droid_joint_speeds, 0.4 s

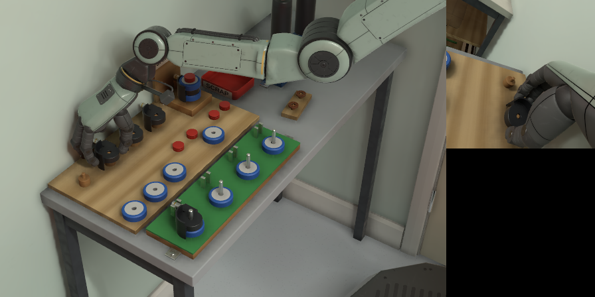R joints -5 38 53 22 -60 -44, 788 137 46, 4 -5 -100, 74 67 0, 46, tips 20 23 149, 31 88 150, 8 88 150, -13 48 80. Torso joints 632. Base. Camera 195 1219 1071, 23 -73 -64, -96 -29 0

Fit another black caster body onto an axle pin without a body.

[0.00, -0.04, 0.24, -0.04, -0.18, 0.09, 0.75, 0.002, 0.040, -0.008, -0.002, -0.023, -0.005, 0.000, -0.016, -0.006, 0.000, 0.000, -0.010, 0.000, 0.000, 0.000, 0.000]
